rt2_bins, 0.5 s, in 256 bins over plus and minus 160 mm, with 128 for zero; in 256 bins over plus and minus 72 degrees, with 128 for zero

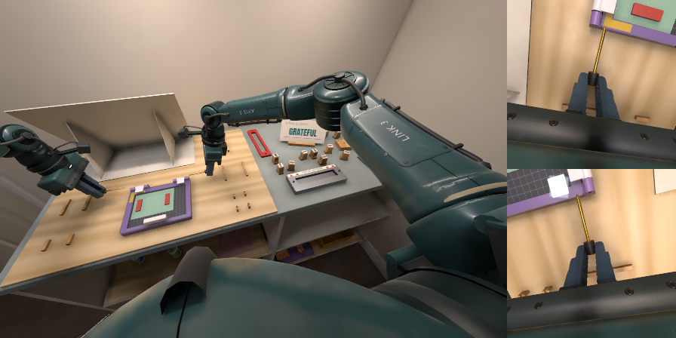R 546 11 918, 0 25 -97, 100 0 0, 12. L 547 351 919, 0 -25 -97, -100 0 0, 12. Base. Camera 107 -23 1342, 68 -20 -71, -28 -96 0

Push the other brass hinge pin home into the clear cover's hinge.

0 139 126 109 128 128 129 254 135 130 109 127 128 129 255 128 128 128
